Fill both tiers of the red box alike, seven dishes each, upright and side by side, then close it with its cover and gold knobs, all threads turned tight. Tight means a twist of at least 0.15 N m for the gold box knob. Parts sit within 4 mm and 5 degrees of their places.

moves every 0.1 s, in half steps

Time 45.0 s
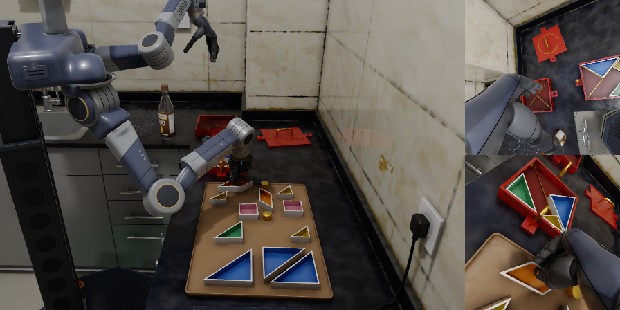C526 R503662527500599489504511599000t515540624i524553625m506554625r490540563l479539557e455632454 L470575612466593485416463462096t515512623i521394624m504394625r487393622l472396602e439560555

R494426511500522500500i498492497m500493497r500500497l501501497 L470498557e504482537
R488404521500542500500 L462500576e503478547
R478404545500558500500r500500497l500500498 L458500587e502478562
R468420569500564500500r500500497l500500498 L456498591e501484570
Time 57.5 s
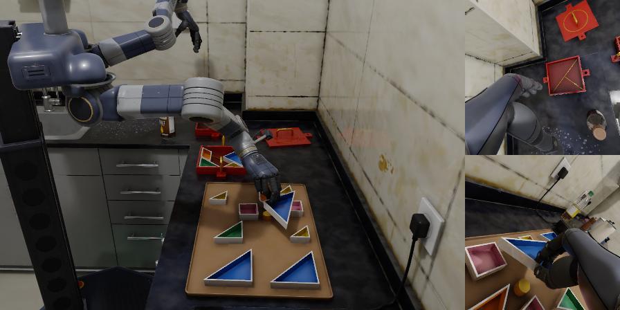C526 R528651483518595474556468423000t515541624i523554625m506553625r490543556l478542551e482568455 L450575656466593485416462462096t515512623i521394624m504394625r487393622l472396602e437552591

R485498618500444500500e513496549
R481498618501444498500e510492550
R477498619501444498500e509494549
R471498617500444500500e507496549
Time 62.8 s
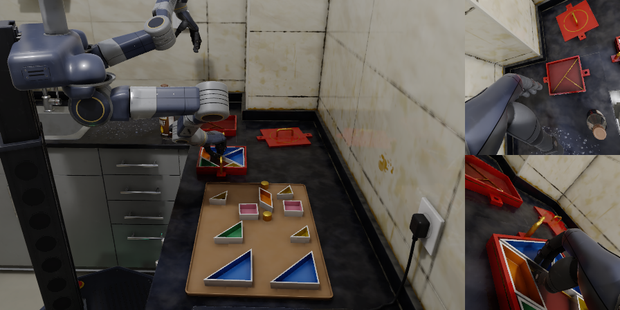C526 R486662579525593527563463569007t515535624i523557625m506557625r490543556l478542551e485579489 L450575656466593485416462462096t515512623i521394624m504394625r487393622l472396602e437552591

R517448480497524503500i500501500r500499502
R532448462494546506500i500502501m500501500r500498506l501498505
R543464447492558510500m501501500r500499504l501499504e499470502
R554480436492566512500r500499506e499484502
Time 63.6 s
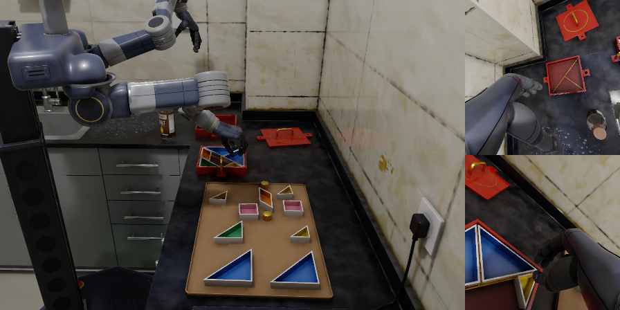C526 R506651555521598501598479503010t515534625i523559626m507559625r490540565l479538558e485572486 L450575656466593485416462462096t515512623i521394624m504394625r487393622l472396602e437552591

R561500426500568513500e502512488
R561498428502568511500
R561498428504568512500
R563498426504566512500e501518484
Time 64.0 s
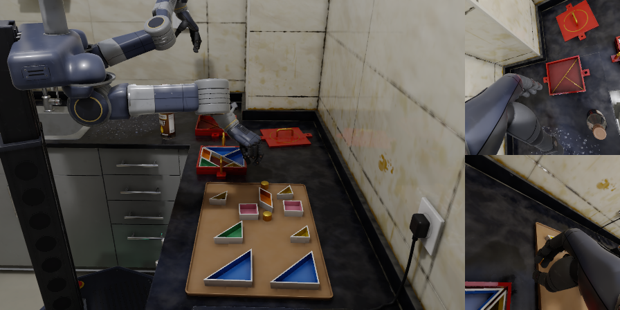C526 R519651539510599495587489453010t515534625i523559626m507559625r490540566l479539559e486575482 L450575656466593485416462462096t515512623i521394624m504394625r487393622l472396602e437552591

R562500424507566511500e501514485
R561498426510568508500e500516487
R561498426510568508500e499520491
R559500425511566506500e501520503
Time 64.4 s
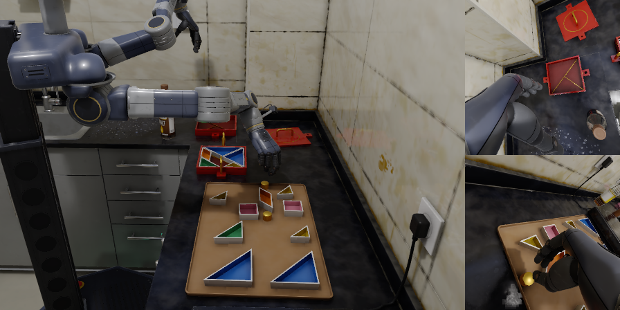C526 R532651523500600499553499415010t515534625i523559626m507559625r490540566l479539559e486579478 L450575656466593485416462462096t515512623i521394624m504394625r487393622l472396602e437552590

R556502428509562503500
R550506435509558503500
R536508449508546503500
R522510467506530500500
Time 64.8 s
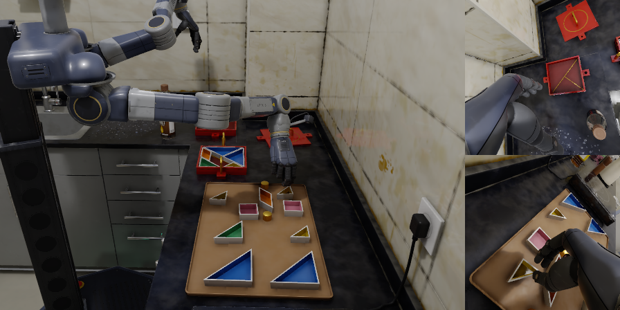C526 R543653510498600507513507401010t515534625i523559626m507559625r490540566l479539559e486583480 L450575656466593485416462462096t515512623i521394624m504394625r487393622l472396602e437552590

R510506484503514499500
hold
hold
hold
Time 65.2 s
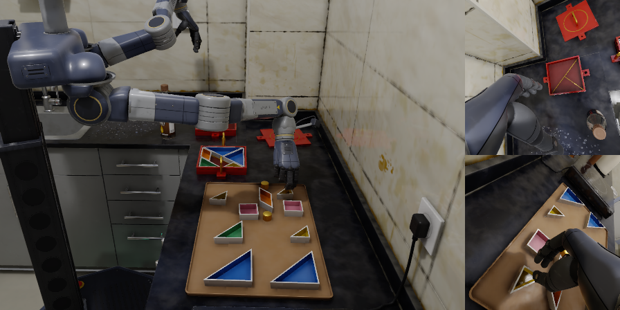C526 R545654508499600508507509401010t515534625i523559626m507559625r490540566l479539559e486584480 L450575656466593485416462462096t515512623i521394624m504394625r487393622l472396602e437552590

hold
R498516499
R498534499501502498500
R496538501
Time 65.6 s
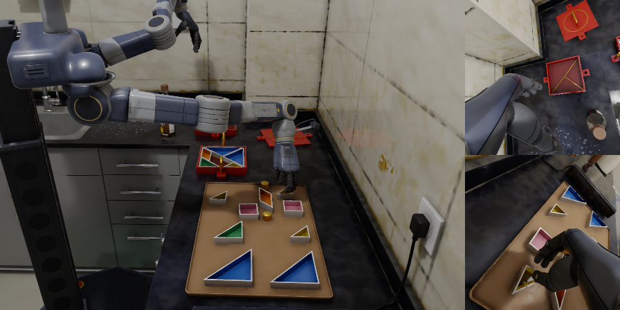C526 R545658508499600509506509401010t515534625i523559626m507559625r490540566l479539559e485586481 L450575656466593485416462462096t515512623i521394624m504394625r487393622l472396602e437552590

R496532499
R498524499
R498516499
R496508499
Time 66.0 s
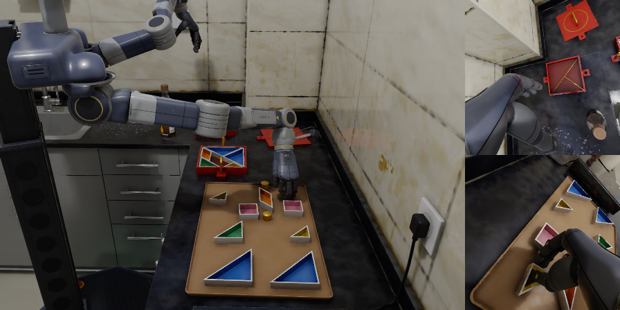C526 R545663508499600509506509401010t515534625i523559626m507559625r490540566l479539559e485590483 L450575656466593485416462462096t515512623i521394624m504394625r487393622l472396602e437552590

hold
hold
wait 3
R496498501
hold
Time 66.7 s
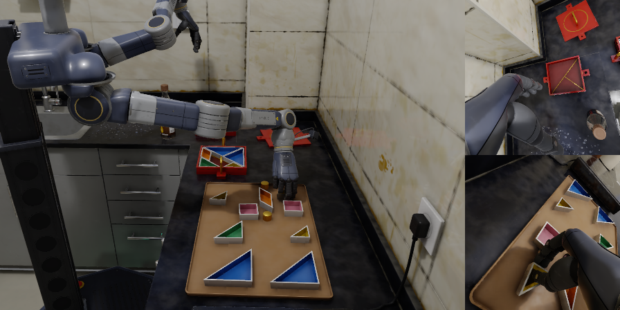C526 R545664508500600509506509401010t515534625i523559626m507559625r490540566l479539559e485590483 L450575656466593485416462462096t515512623i521394624m504394625r487393622l472396602e437552590

hold
hold
Rt500506500i500494500m500495500
hold
Rt500506500i500493500m500495500
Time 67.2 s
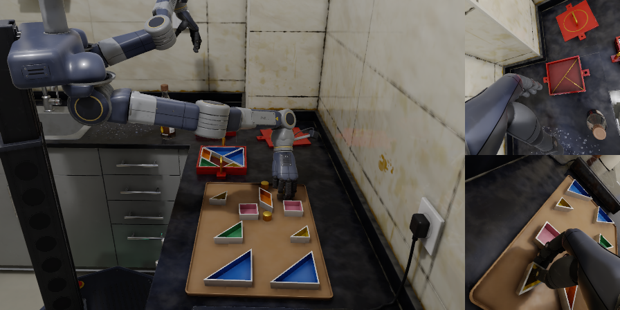C526 R545664508500600509506509401001t515538625i524555626m507555625r490540566l479539559e485590483 L450575656466593485416462462096t515512623i521394624m504394625r487393622l472396602e437552590

Rt500504500m500497500
Rt501507497i499496498m499497498r500500499
Rt501513495i498494497m499495497r500500497l500501498
R498486499t502517493i498493496m499493496l501500497
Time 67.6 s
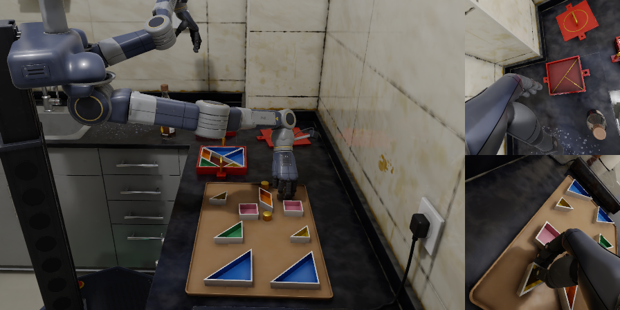C526 R545664508499600509506509401000t515540624i523553626m506554625r490540564l479539558e485590483 L450575656466593485416462462096t515512623i521394624m504394625r487393622l472396602e437552590

R496466499r500500497l501501497e505478498
R492450516500494500500i499492497r500500497l501501497
R487446551500486500500r500500497
R480458584500480500500r500500497l500500498
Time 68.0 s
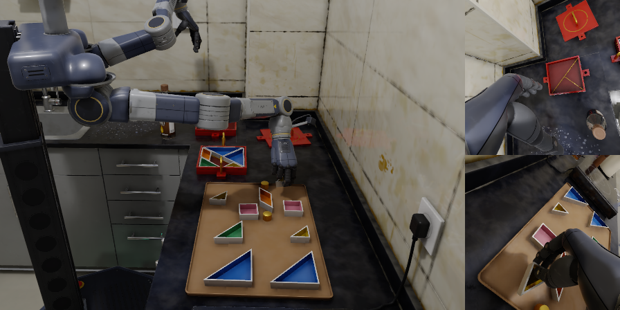C526 R543654516499600509513509401000t515540624i524553625m506554625r490540561l479540555e485584483 L450575656466593485416462462096t515512623i521394624m504394625r487393622l472396602e437552590

R472476607500476500500r500500497l500500498
R465490615500474500500e485494581
R457496614500474500500r500501498l500501498
R447496607500474500500
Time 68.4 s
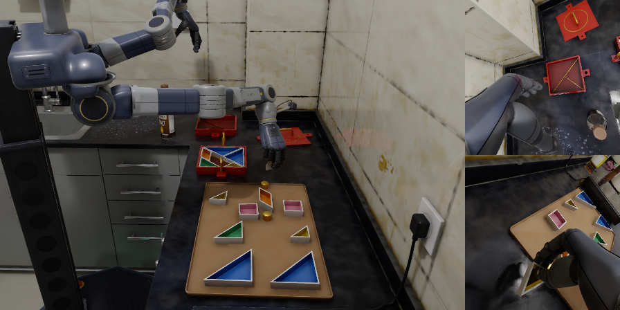C526 R536652541497600508532508406000t515540624i524553625m506554625r490541558l479541552e483583499 L450575656466593485416462462096t515512623i521394624m504394625r487393622l472396602e437552590

R430498599500474500500
R417500588500474500500r499501499l500501499e484496541
R407500576500474500500
R398498563502474501500
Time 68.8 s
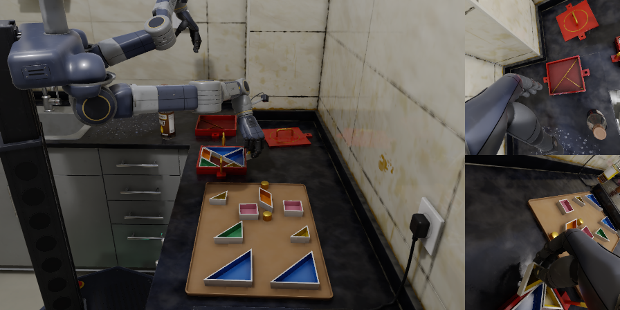C526 R517652560496600507550508414000t515540624i524553625m506554625r490542557l478542551e480582507 L450575656466593484416462462096t515512623i521394624m504394625r487393622l472396602e437552590

R390498551502476501500r500501499
R389500540500476500500
R390504532500476500500e492500518
R408508523501480503500e492498516
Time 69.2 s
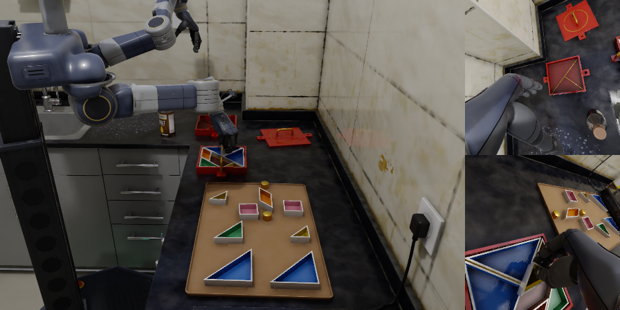C526 R493653569495600506565508424000t515540624i524553625m506554625r490542556l478542551e478583510 L450575656466593484416462462096t515512623i521394624m504394625r487393622l472396602e437552590

R436510514499484502500
R464510507
R485506501
R496500499501498503500i497491496r500501500
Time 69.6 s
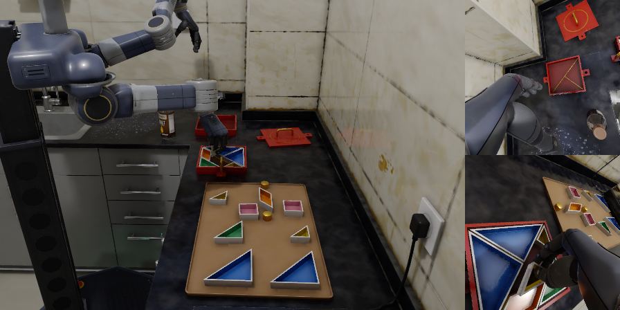C526 R487655570494600506569508428000t515540624i524553625m506554625r490542556l478542551e477583512 L450575656466593484416462462096t515512623i521394624m504394625r487393622l472396602e437552591

hold
hold
R499506497494506498500
R499512497490510499500
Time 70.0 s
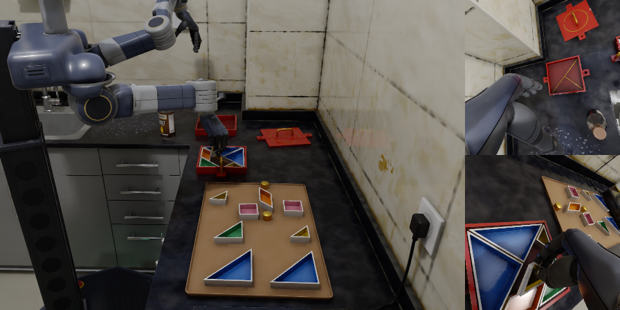C526 R487656570494600503567506426000t515540624i523553625m506554625r490543556l478542551e477584513 L450575656466593485416462462096t515512623i521394624m504394625r487393622l472396602e437552590

R498520499492506499500
R498524499
R497526497
R498524495
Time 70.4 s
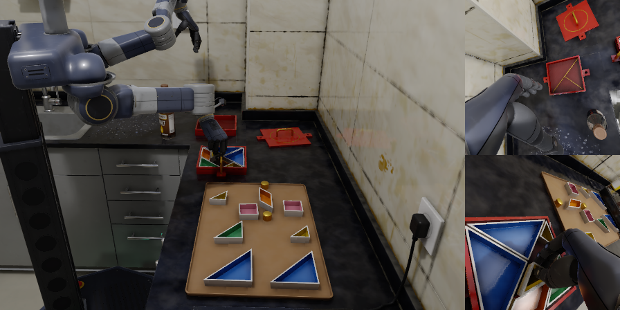C526 R487661570494600501566504425000t515540624i523553625m506554625r490543556l478542551e475587516 L450575657466593484416462462096t515512623i521394624m504394625r487393622l472396602e437552590

R499518496
R499514497
R498508499
R500504500
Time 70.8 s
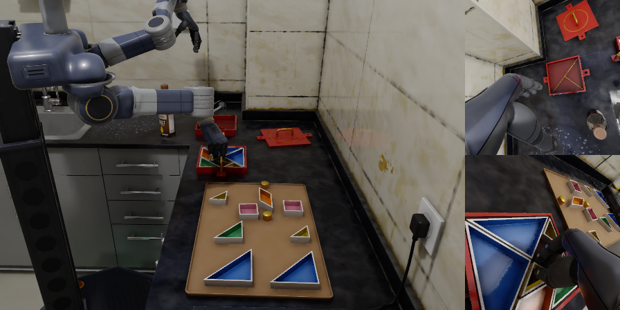C526 R487664570494600501566504425000t514540624i523553625m506554625r490543556l478542551e474589516 L450575656466593484416462462096t515512623i521394624m504394625r487393622l472396602e437552590

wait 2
Rt502512496i499494498m500494497
Rt501504499i500498499m500498499
Rt500499500i500501500m500501500
Rt500498500i500502500m500502500
Rt500497500i500503500m500503500
Rt500497500i500504500m500504500
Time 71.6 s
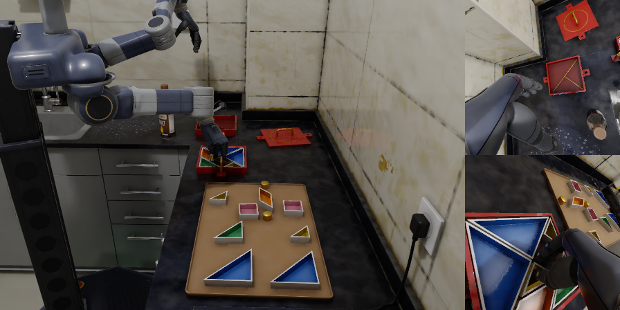C526 R487664570494600501566504425003t514538624i524555625m506556625r490543556l478542551e474589516 L450575656466593484416462462096t515512623i521394624m504394625r487393622l472396602e437552591

Rm500502500
Rt500498500m500501500r500498503l500498504
Rt501499500i500501500m500501500r500497504l500499503
Rt501499500i500501500r500498506l501498505
